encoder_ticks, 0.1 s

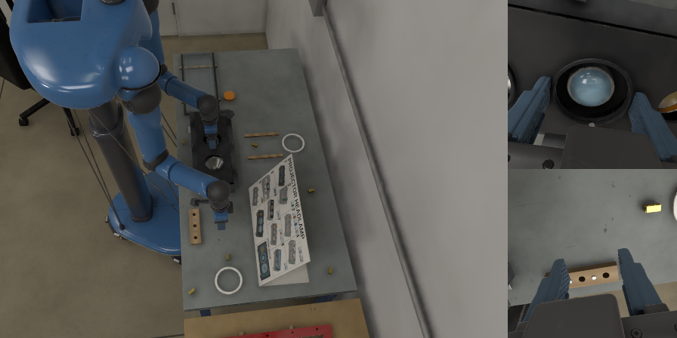R joints 45 -8 123 0 -114 -45, 286 -421 142, 1 -1 -100, 0 -100 1, 54. L joints -50 -7 115 -2 -107 -131, 286 -16 102, 4 1 -100, 1 100 1, 85. Torso joints 784. Base. Camera 246 -1055 1587, 11 50 -86, 99 -13 6
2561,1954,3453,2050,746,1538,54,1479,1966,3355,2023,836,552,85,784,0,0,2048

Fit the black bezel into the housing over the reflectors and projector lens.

2561,1954,3453,2050,746,1538,54,1480,1965,3353,2024,840,552,76,784,0,0,2048
